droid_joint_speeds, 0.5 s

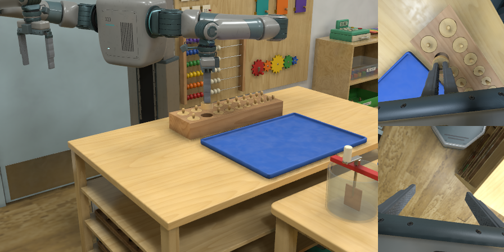R joints 103 32 -85 114 -74 97 -96, 511 -109 1017, 0 0 -100, 0 100 0, 128. L joints 94 109 -89 140 -88 94 -26, 272 511 896, 0 1 -100, -85 -53 -1, 10. Torso joints 622. Base. Camera 1788 1304 1432, -81 -47 -35, -49 87 -1

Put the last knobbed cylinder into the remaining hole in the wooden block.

[0.00, 0.00, 0.00, 0.00, 0.00, 0.00, 0.00, 0.00, -0.02, 0.00, -0.04, 0.01, -0.04, -0.04, 0.00, 1.00, 0.000, 0.000, 0.000, 0.000]
